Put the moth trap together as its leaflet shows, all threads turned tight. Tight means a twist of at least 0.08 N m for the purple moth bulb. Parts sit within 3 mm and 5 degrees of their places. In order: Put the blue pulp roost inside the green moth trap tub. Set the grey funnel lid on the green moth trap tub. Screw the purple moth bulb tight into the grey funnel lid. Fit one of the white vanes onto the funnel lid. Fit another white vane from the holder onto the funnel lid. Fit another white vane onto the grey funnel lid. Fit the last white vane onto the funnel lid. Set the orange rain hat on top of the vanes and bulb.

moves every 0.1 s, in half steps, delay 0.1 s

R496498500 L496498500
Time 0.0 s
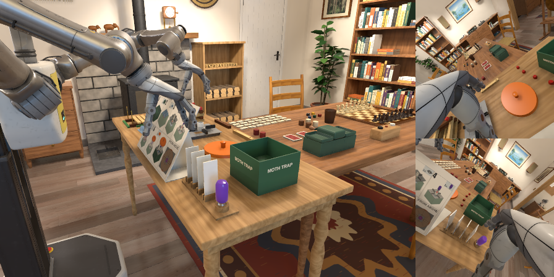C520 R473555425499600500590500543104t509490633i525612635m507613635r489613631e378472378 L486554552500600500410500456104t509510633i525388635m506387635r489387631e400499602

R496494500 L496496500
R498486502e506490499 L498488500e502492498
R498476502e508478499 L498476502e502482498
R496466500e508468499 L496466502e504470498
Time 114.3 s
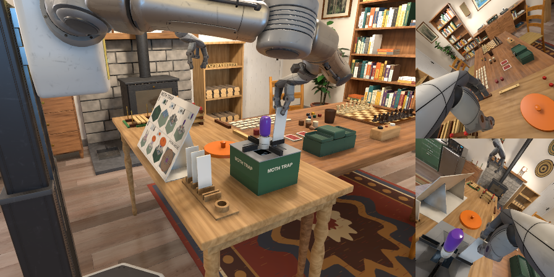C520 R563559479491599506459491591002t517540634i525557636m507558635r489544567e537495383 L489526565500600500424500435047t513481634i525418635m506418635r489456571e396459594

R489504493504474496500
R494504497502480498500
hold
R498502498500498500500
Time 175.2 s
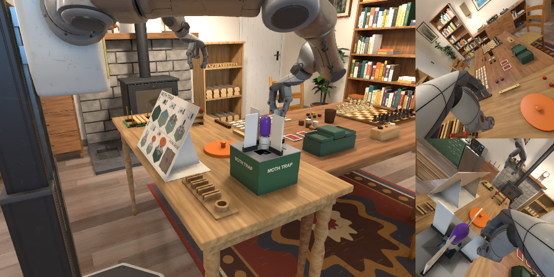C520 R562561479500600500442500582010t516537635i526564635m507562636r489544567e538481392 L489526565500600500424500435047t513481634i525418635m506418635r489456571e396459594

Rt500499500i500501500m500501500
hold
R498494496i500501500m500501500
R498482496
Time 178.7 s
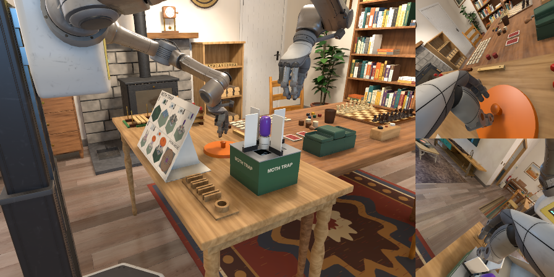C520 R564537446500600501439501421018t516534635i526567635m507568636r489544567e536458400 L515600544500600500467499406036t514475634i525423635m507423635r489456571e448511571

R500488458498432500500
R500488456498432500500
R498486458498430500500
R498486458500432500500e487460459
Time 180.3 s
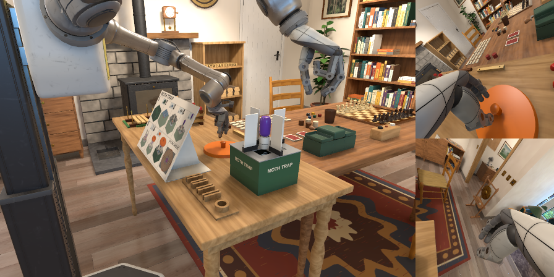C520 R566528412500600500595500470018t516534635i526567635m507568636r489544567e515439346 L515600543500600500467499406036t514475634i525423635m507423635r489456571e448511571

R501488462500440500500
R500490472500454500500
R500492482502470500500
R499494492502484500500
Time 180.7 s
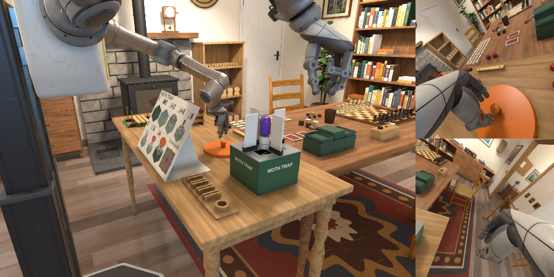C520 R567526404501600499599500514018t516534635i526567635m507568636r489544567e502444328 L515600543500600500467500406036t514475634i525423635m507423635r489456571e448511571

hold
hold
hold
hold
hold
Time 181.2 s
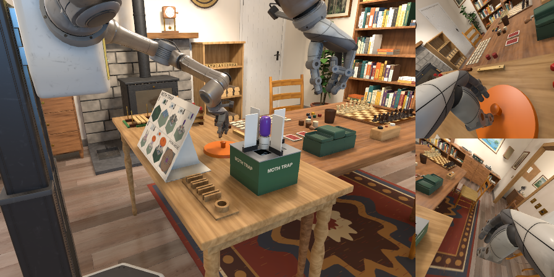C520 R567526403501600500598499519018t516534635i526567635m507568636r489544567e501445327 L515600543500600500467500406036t514475634i525423635m507423635r489456571e448511571

R494498504 L496498502
R494498504
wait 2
L498500500
L502514502
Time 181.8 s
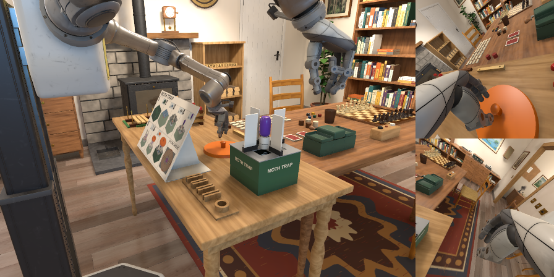C520 R567526404501600500598499519018t516534635i526567635m507568636r489544567e501445327 L515600544500600500467500406036t514475634i525423635m507423635r489456571e448511571

L506530503
L504542504502500498500
L502546504
L498542502
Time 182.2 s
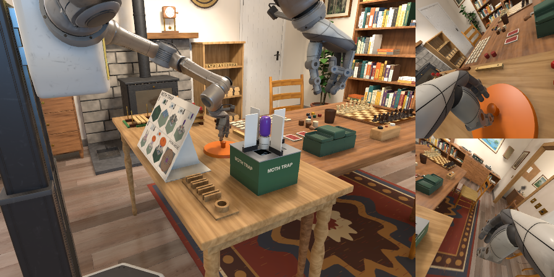C520 R567526404501600500598499519018t516534635i526567635m507568636r489544567e501445327 L517607544500600500467500406036t514475634i525423635m507423635r489456571e449516568

L498532500
L498516500
hold
hold
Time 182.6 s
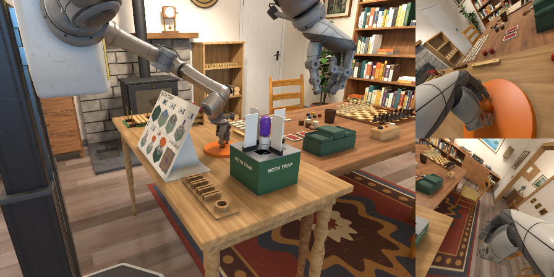C520 R567526404501600500598499519018t516534635i526567635m507568636r489544567e501444327 L517613544500600501467501406036t514475634i525423635m507423635r489456571e449518567

Lt500499500i500501500m500501500
Lt501496500i500504500m500505500
hold
Lt501496500i500504500m500505500
Lt500497500i500504500m500505500
Lt500497500i500504500m500505500
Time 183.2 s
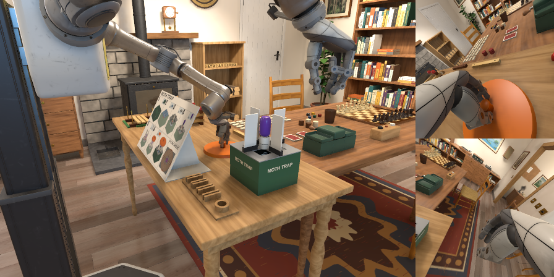C520 R567526404501600500598499519018t516534635i526567635m507568636r489544567e501445327 L517613544500600500467501406026t515471634i525428635m507429635r489456571e449518567

Lt500497500i500504500m500505500
Lt500497500i500504500m500505500
Lt500497500i500504500m500505500
Lt500501500i500504500m501500500
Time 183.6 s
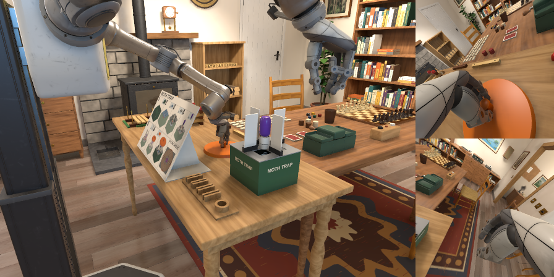C520 R567526404501600500598499519018t516534635i526567635m507568636r489544567e501444327 L517613544500600501467501406019t515468634i525433635m507434636r489456571e449518567

Li500504500m500499499
Li500504500
Lt500496499i500500499m500503499
Lt501491498i499501499m500505499r500500498
L498494500t501492498r500500497
L498474500t501492498i499503499r500500497
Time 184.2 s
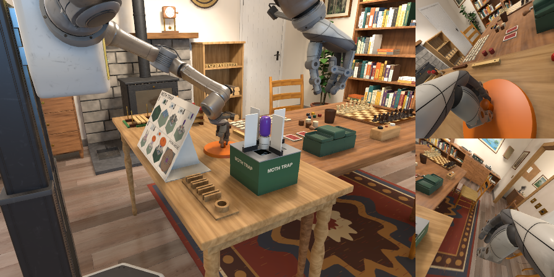C520 R567526404500600500598500519018t516534635i526567635m507568636r489544567e501445327 L517613544500600501467501406017t516468634i525435635m507435635r489456570e449518567

L498448500t500492498i500504499m499505498r500500497
L498416502t500492498i500505499r500500497
L498390500t500491498m500506498r500500497
L496376500500502502500t500489498r500499497
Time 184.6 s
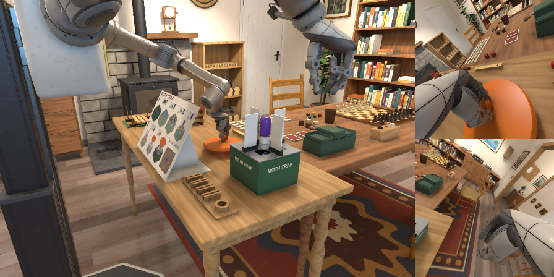C520 R567526404500600500598500519018t516534635i526567635m507568636r489544567e501445327 L517601544501600501467501406015t516467633i526436635m506436635r489456566e449509571

L496372500500506502500t501488497i499506498m500506497r500499497e492432529
L500370500t501487497m499507497r500499497e492434525
L501372494498504502500t501488497i498506498r500499497e499430516
L508376479498504502500t501488497
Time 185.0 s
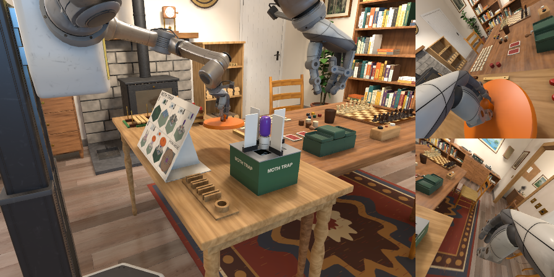C520 R567526404500600500598500519018t516534635i526567635m507568636r489544567e501444327 L517575544501600501464501407015t516466634i526436635m506436635r489455562e447494577

L517382460500506500500t500488497r500499498
L527398438500508500500t500488497
L537414419500510502500t500488497
L546434404500512502500t500488497
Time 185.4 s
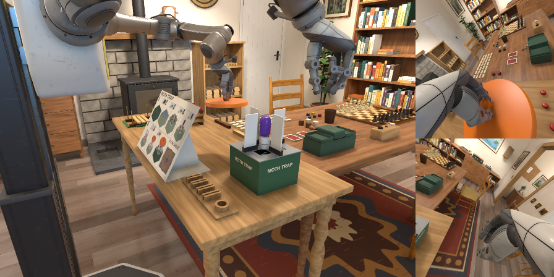C520 R567526404501600500598500519018t516534635i526567635m507568636r489544567e501444327 L522552534500600500460500409015t516467634i525436635m506436635r489454560e455483572

L550450398500512500500t500488497
L551468391500512500500t500488497e573476416
Re504496506 L551478389500512498500t500488497e571474408
L551482389500512498500t500488497
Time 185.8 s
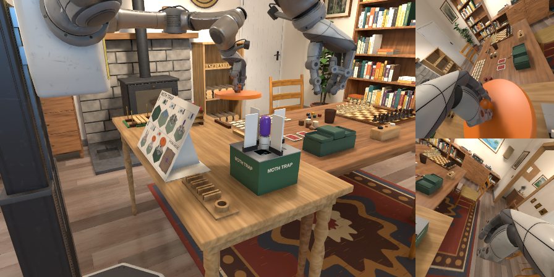C520 R567526404500600500598500519018t516534635i526567635m507568636r489544567e501444327 L533543513499600500452500412015t516467634i525436635m506436635r489454560e470477555

L551486389500512498500t500488497m500507497
L549488394500512498500t500488497
L544494402500510498500t499488497
L532500429t499488496
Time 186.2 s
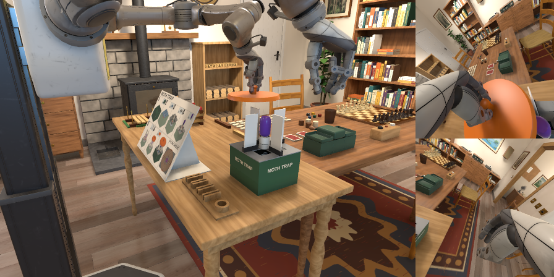C520 R567526404501600500598499519018t516534635i526567635m507568636r489544567e501444327 L543541492500600501446501416015t516467634i525436635m506436635r489454560e479476540

L520506456t499488496
L508506481498500498500t499488496
Lt499488497
Lt499488497
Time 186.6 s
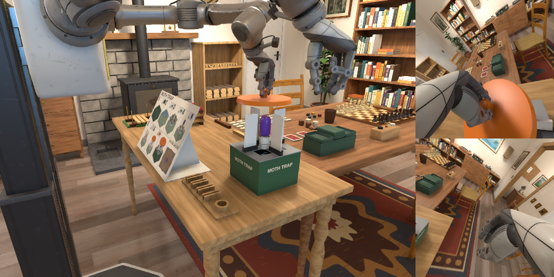C520 R567526404501600500598499519018t516534635i526567635m507568636r489544567e501444327 L549542481500600501444500417015t516466634i525436635m506436635r489454560e483477529

Lt499488497
Lt499488497
Lt499488497
L498500496t498490497i500505498
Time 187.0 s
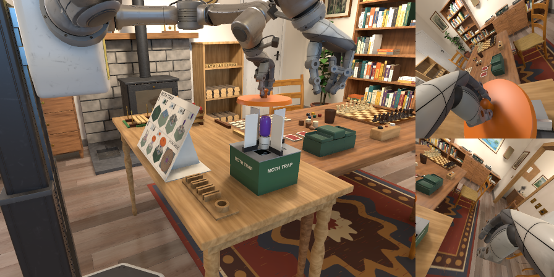C520 R567526404501600500598499519018t516534635i526567635m507568636r489544567e501444327 L549542481500600500444500417015t516467634i525436635m506436635r489454560e483477529

L498506480502500500500t498492498i500503499m500506498
L497514464506500499500t498494498m500505498
L498520458508500499500t498495499i499502500m500504498r500500501
L499524462506500499500t498496499i499502499
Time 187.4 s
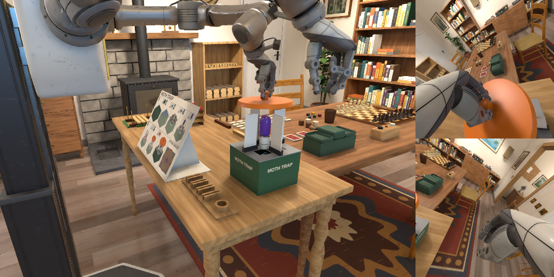C520 R567526404501600500598499519018t516534635i526567635m507568636r489544567e501444327 L549544476500600503444502417015t516467634i526436635m506436635r489454560e485478522

L498526478t498496499m500503498r500500502
L498524494t498496499m500503499
L496514502500500500500t498496499i500501500r500501502
L496504502t498496499m500502499r500501502
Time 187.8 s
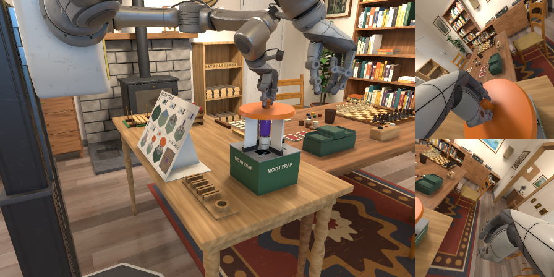C520 R567526403500600500598499519018t516534635i526567635m507568636r489544567e501444328 L550550472500600505444504417016t516468634i525436635m506436635r489454562e486481518

L496498500t498496499r500501502
Lt498497499
Lt498497499r500500501
Lt498497499
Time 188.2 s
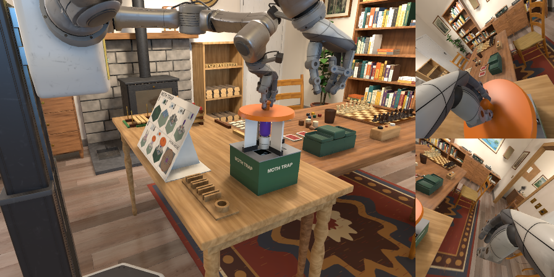C520 R567526404501600500598499519018t516534635i526567635m507568636r489544567e501444327 L549550472500600505444504417017t516468634i526435635m506435635r489455564e486481518

Lt498497499r500500501
Lt498497499
L496498502t498497499
Lt498497499
L496498502t498497499
Lt498497499
Lt499497499
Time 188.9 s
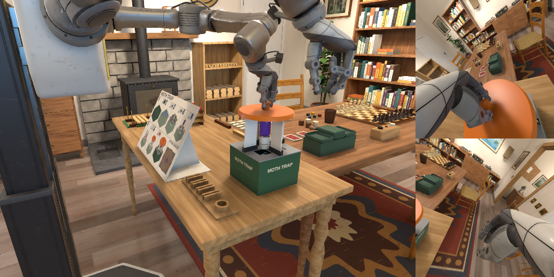C520 R567526404501600500598499519018t516534635i526567635m507568636r489544567e501444327 L549551472500600505444504417017t515468634i526435635m506435635r489455565e486481518

Lt499497499
Lt499497500
L496498502t499497500e498512504
L496500502t499496500e498510504
L496504502498500498500t499496499
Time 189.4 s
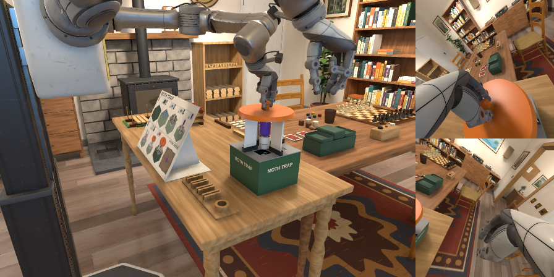C520 R567526404501600500598500519018t516534635i526567635m507568636r489544567e501444327 L549551473500600505444504417017t515468634i526435635m506435635r489455565e486483519

Lt499496499
L496500502500500500500t498497499
Lt498497499
Lt498497499
Lt499497499
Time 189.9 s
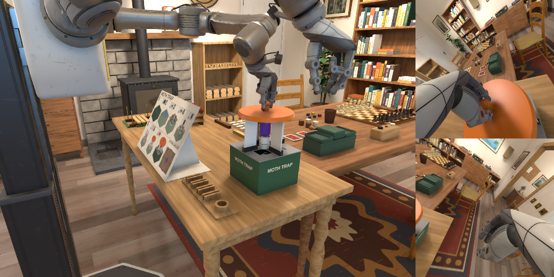C520 R567526404501600500598499519018t516534635i526567635m507568636r489544567e501444327 L549551473500600504444504417017t515468634i526435635m506435635r489455565e486483519

Lt499505501i500499500m500499500
hold
hold
L496498500t499504500i500499500m499499500
hold
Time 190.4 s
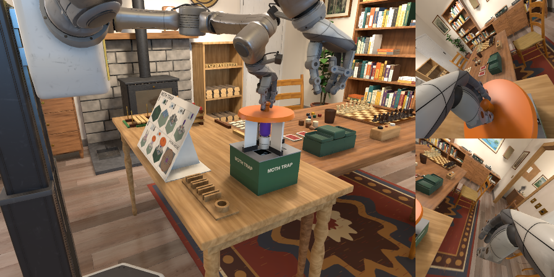C520 R567526404501600500598499519018t516534635i526567635m507568636r489544567e501444327 L549551473500600504444504417022t515473635i526434635m506435635r489455565e486483519

Lt499503500i500499500m500499500
Lt499504500i500499500m500499500
hold
Lt499503500i500499500m500499500
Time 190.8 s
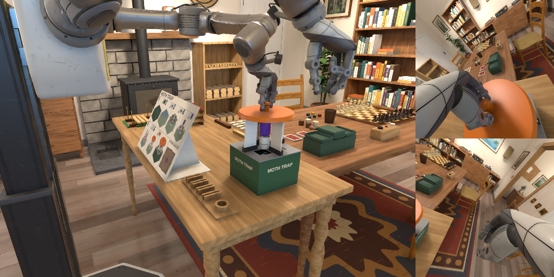C520 R567526404501600500598499519018t516534635i526567635m507568636r489544567e501444327 L549551473500600504444504417028t514477635i526433635m506433635r489455565e486483519

Lt499503500m500499500
Lt500503500i500499500m500499500
Lt500503500m500499500
Lt500503500i500499500m500499500
Lt501493499i500492500m501492500r500501506
hold
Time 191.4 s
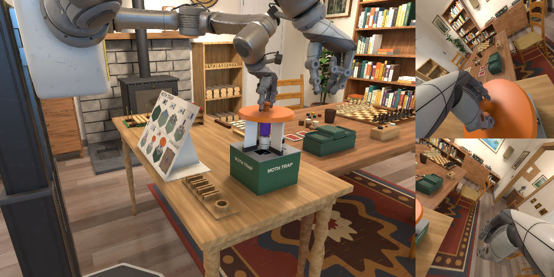C520 R567526404501600500598499519018t516534635i526567635m507568636r489544567e501444327 L549551473500600504444504417035t513481635i526430635m506430635r489455566e486483519

Lr500501505
hold
L496484500
L496460502
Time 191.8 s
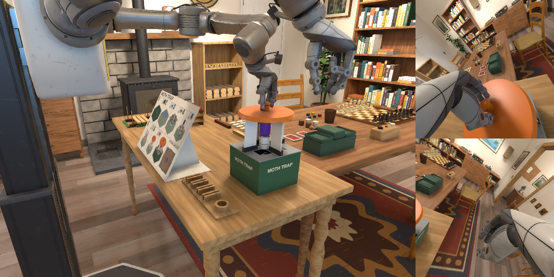C520 R567526404501600500598500519018t516534635i526567635m507568636r489544567e501444327 L549551473500600504444504417034t515474634i526424635m507424635r489456571e486482519

L477438508500508500500
L441428517498518500500e485436557
L406434528496528500500e473430585
L385448538496536502500e462442598
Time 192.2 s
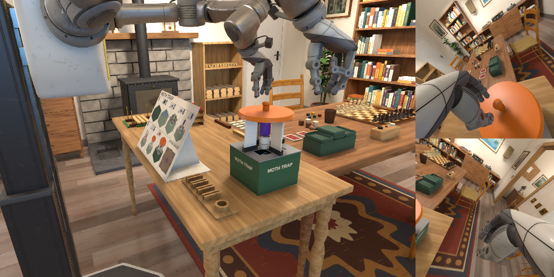C520 R567526403500600500598500519018t516534635i526567635m507568636r489544567e501444327 L539538475501600503435503424034t515474634i526424635m507424635r489456571e483470530

L377460538496538502500e454460600
L377462536496538504500e450470595
L396468531498532504500
L424480522498522504500
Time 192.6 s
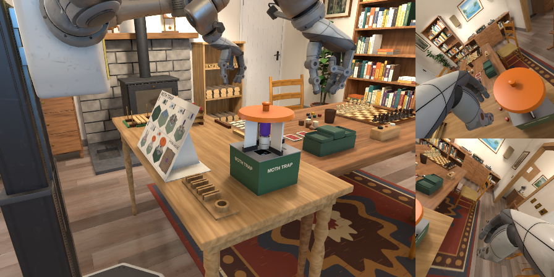C520 R567526404501600500598499519018t516534635i526567635m507568636r489544567e501444327 L516530482502600501417502444034t515474634i526424635m507424635r489456571e472463550

L455488512498514504500
L478494506
L490498503
hold
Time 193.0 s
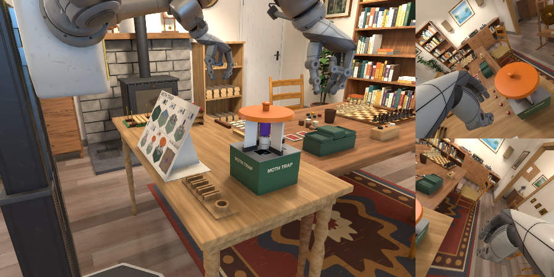C520 R567526403500600500598500519018t516534635i526567635m507568636r489544567e501444327 L510528484500600500414500449034t515474634i526424635m507424635r489456571e469461554

L496498502500500500500
hold
L496498500
hold
hold
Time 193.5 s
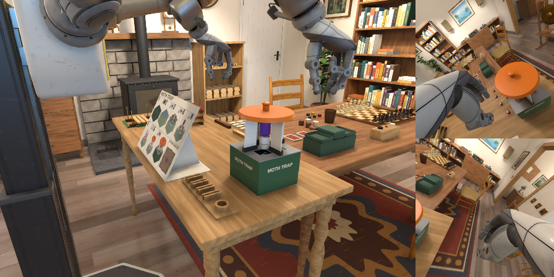C520 R567526404501600500598499519018t516534635i526567635m507568636r489544567e501444327 L510528484500600500414500449034t515474634i526424635m507424635r489456571e469461554

L498500498
hold
hold
hold
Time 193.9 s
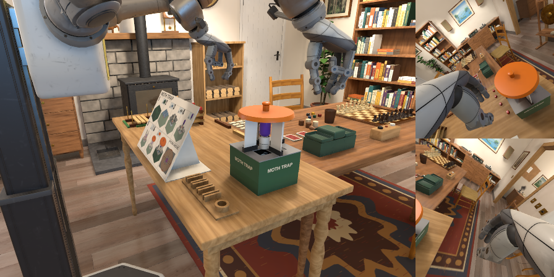C520 R567526404501600500598500519018t516534635i526567635m507568636r489544567e501444327 L510529483500600500414500449034t515474634i526424635m507424635r489456571e470461553

hold
hold
hold
hold
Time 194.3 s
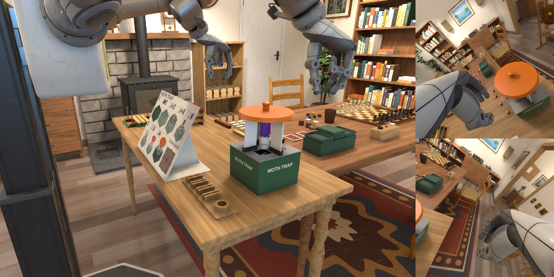C520 R567526404501600500598499519018t516534635i526567635m507568636r489544567e501444327 L510529483500600500414500449034t515474634i526424635m507424635r489456571e470461553

hold
hold
hold
hold
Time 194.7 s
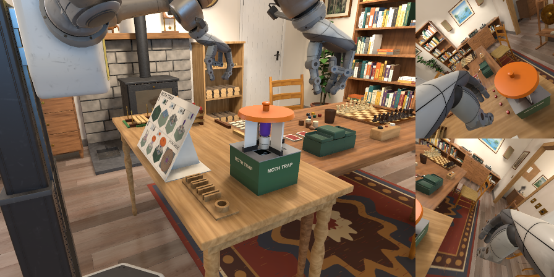C520 R567526404501600500598499519018t516534635i526567635m507568636r489544567e501444327 L510529483500600500414500449034t515474634i526424635m507424635r489456571e470461553

done
